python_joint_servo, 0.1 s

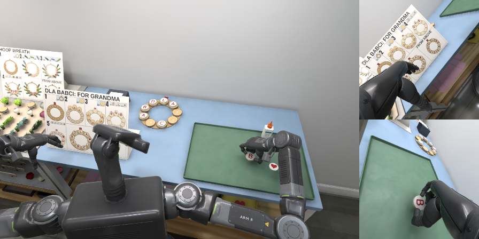R joints 110 118 -74 103 121 -84 -48, 305 -540 42, 0 0 -100, 80 60 0, 22, tips 16 21 107, 17 71 107, 6 44 63, -10 42 56, -22 41 51. L joints 103 96 -40 130 120 -84 6, 338 308 146, 3 -3 -100, -79 61 -4, 96, tips 15 12 123, 21 -106 124, 4 -106 125, -13 -107 122, -28 -104 102. Torso joints 107. Base. Camera -246 -168 880, 70 -7 -71, -11 -99 -1
right.servo_j([1.921, 2.053, -1.297, 1.794, 2.110, -1.465, -0.841])
right.gripper.move(0.022)
right.move_thumb(0.016, 0.021, 0.107)
right.move_index(0.017, 0.071, 0.107)
right.move_middle(0.006, 0.044, 0.063)
right.move_ring(-0.010, 0.042, 0.056)
right.move_little(-0.022, 0.041, 0.051)
left.servo_j([1.804, 1.677, -0.697, 2.266, 2.093, -1.472, 0.107])
left.gripper.move(0.096)
left.move_thumb(0.015, 0.012, 0.123)
left.move_index(0.021, -0.106, 0.124)
left.move_middle(0.004, -0.106, 0.125)
left.move_ring(-0.013, -0.107, 0.122)
left.move_little(-0.028, -0.104, 0.102)
torso.move(0.107)
base.move(0.000, 0.000, 0.000)

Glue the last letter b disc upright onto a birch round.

right.servo_j([1.916, 1.961, -1.294, 1.927, 2.075, -1.377, -0.676])
right.gripper.move(0.006)
right.move_thumb(0.017, 0.028, 0.105)
right.move_index(0.018, 0.065, 0.105)
right.move_middle(0.006, 0.045, 0.063)
right.move_little(-0.021, 0.041, 0.051)
left.servo_j([1.800, 1.680, -0.704, 2.268, 2.090, -1.464, 0.104])
torso.move(0.108)
